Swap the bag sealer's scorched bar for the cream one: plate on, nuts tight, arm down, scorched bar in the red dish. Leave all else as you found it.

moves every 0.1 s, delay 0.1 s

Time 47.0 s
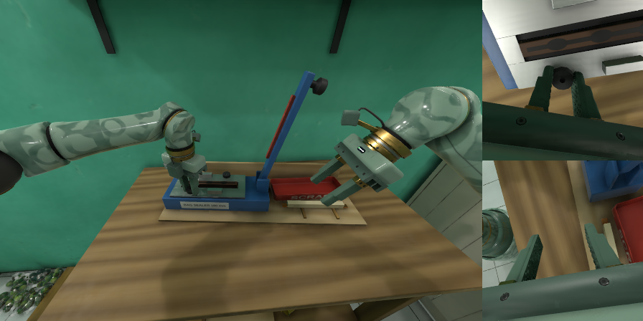C535 R541570314442582503505500600055e616564271 L461593338501600499597498475024e401539297 E501534

L500500499500445500500
L500500499500445500500
L500500499500444499500
L500499499500445500500
L500498499501445500500
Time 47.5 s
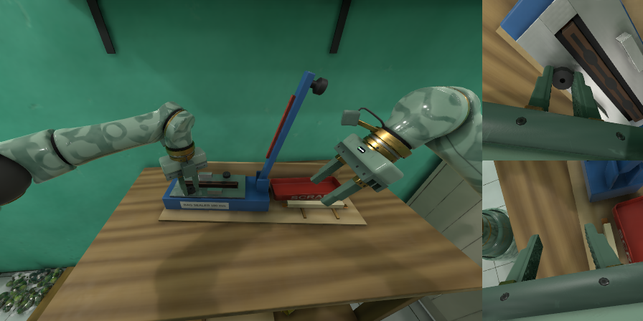C535 R541570314442582503505500600055e616564271 L460593338501600498570500571024e401544297 E501534

L500498499501445500500
L500497499501444500500e501514501
L501497499500445500500
L500498500500444500500
L500498499500444500500
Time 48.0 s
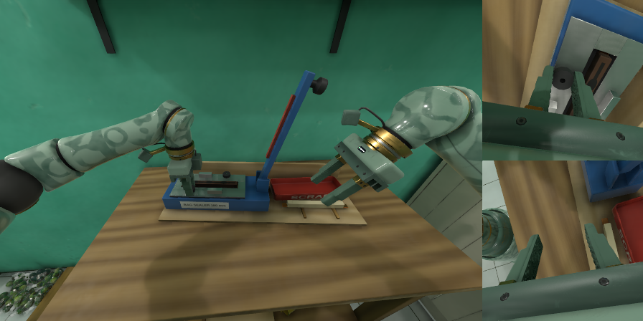C535 R541570314442582503505500600055e616564271 L460591338501600499484501599024e402549298 E501534

L500498499500448500500
L500498499500468500500
L500499500500488500500
hold
hold
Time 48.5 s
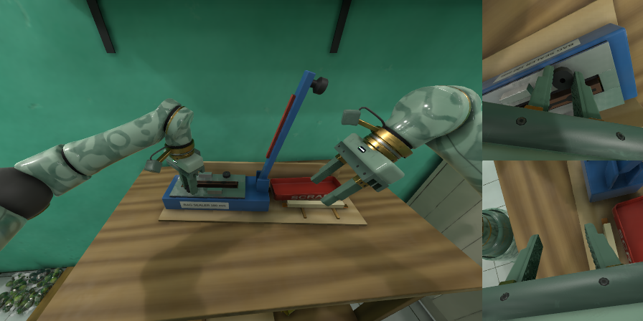C535 R541570314442582503505500600055e616564271 L460591338501600498424502564024e403553298 E501534

L500496499
L500491499500504500500
L499487497500520500500
L498487494500538500500
L497491486500546500500
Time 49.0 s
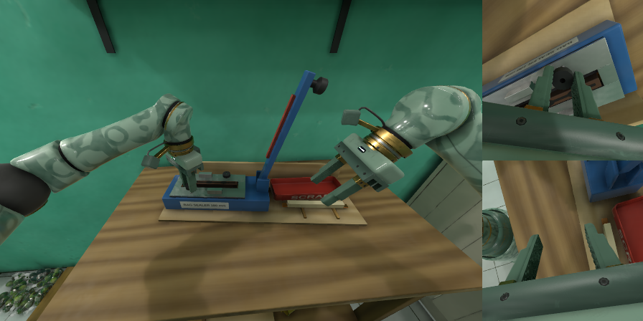C535 R541570314442582503505500600055e616564271 L460587338501600499438502579024e402548298 E501534

L496496478500547500500
L496499474500547500500
L496500473499548500500
L496502474499547500500
L496505475500547499500
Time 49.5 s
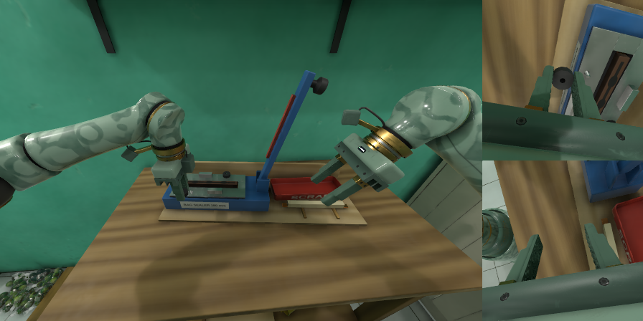C535 R541570314442582503505500600055e616564271 L458586326501600499524501597024e393544293 E501534

L496511477500547499500
L497516480499547500500
L498520485500547500500
L500522489500547500500
L500524490500547500500
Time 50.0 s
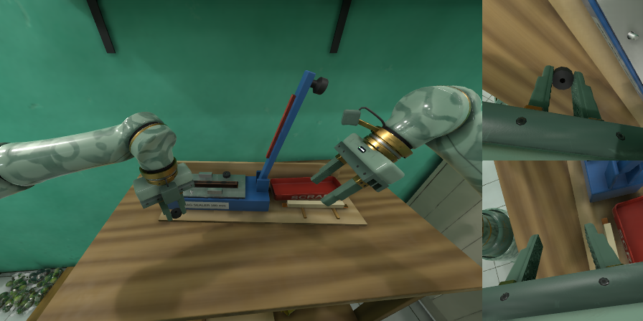C535 R541570314442582503505500600055e616564271 L456593316502600499586499550024e388545290 E501534

L500524492501547500500
L500522494501548500500
L500519495500547500500
L500516497500547500500
L500513498500544499500
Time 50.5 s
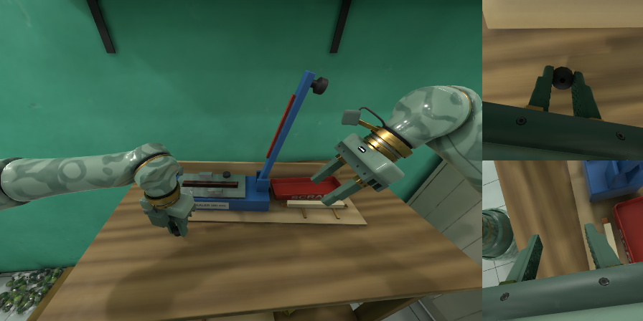C535 R541570314442582503505500600055e616564271 L456606312501600498590498456024e387547289 E501534

L500510499500527499500
L499508500501510500500
L499506500
L500505499500500500500
hold
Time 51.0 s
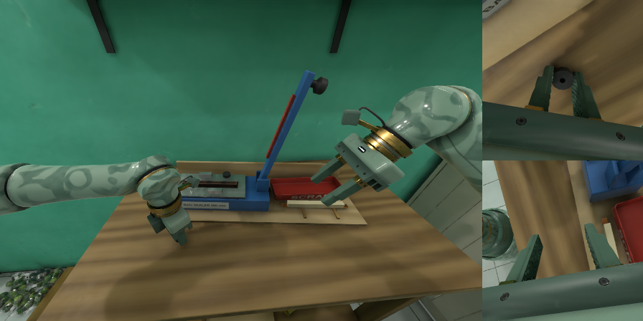C535 R541570314442582503505500600055e616564271 L456611312501600499570498429024e387548289 E501534

hold
L500501500500500500514
hold
hold
hold
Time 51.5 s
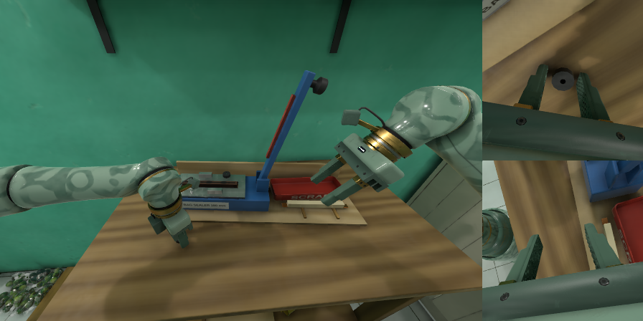C535 R541570314442582503505500600055e616564271 L456612312501600499570498429038e387548289 E501534

L500497499
L500487499
L501476500500503500500
L505465503500516500500
L510459506500531500500
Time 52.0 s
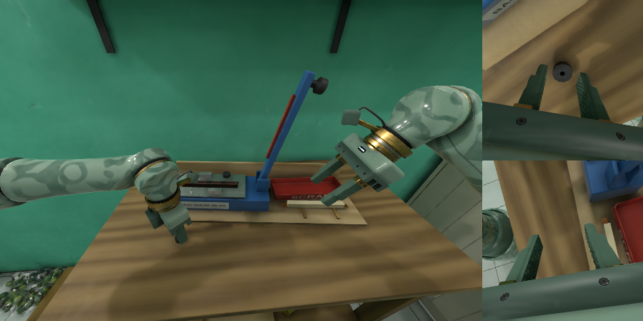C535 R541570314442582503505500600055e616564271 L457602312502600499562498422038e388543289 E501534

L514458509500539500500
L517460514501540500500
L521469524501540500500
L523480533500541501500
L523491539500541501500
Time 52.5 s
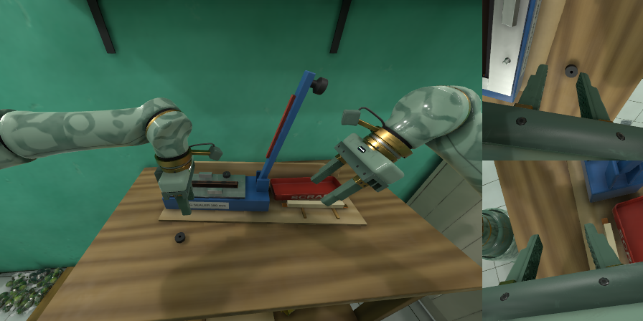C535 R541570314442582503505500600055e616564271 L466585321502600499500499400038e396531293 E501534

L523496542501540500500
L522499542501540500500
L521500542501541500500
L522500543501541500500
L522500541502540501500
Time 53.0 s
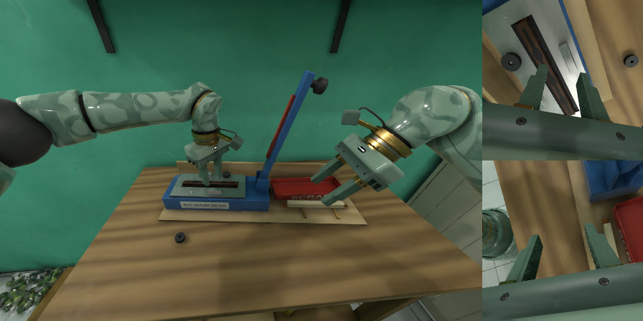C535 R541570314443582503505500600055e616564271 L480584345502600497425500433038e423526301 E501534

L518500535502540501500
L513500527501538500500
L507500515501524500500
hold
L499500500501501500500
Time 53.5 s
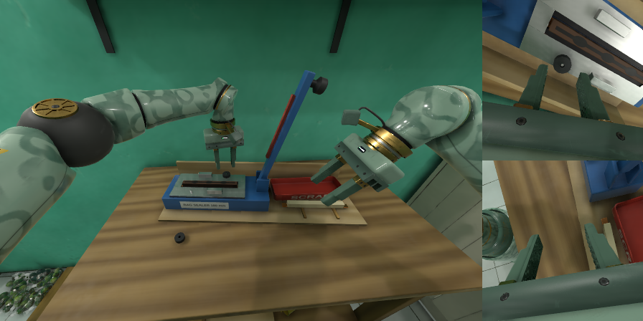C535 R541570314442582503505500600055e616564271 L487584357502600498402501478038e438528303 E501534

L499500500
hold
L500501500
L501509499
L501518498
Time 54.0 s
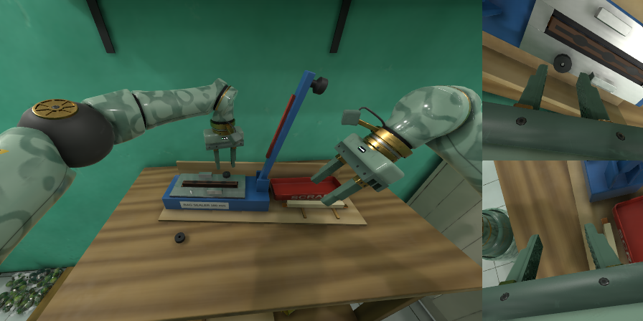C535 R541570314442582503505500600055e616564271 L487586357502600499402502478038e438529303 E501534

L501523498499500500500
L501521499
L501513499
hold
hold
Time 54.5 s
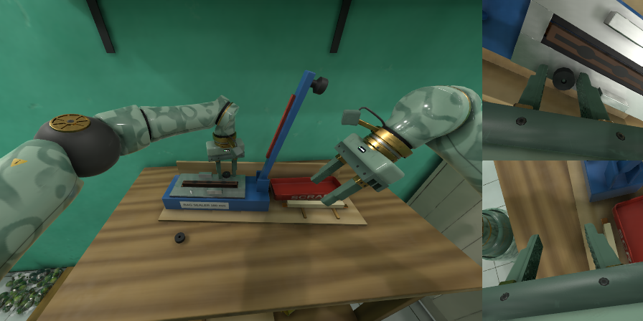C535 R541570314442582503505500600055e616564271 L487594357502600498402501478038e438534304 E501534

hold
L499499499500500500462
hold
hold
L501500500
L501500500500488500500
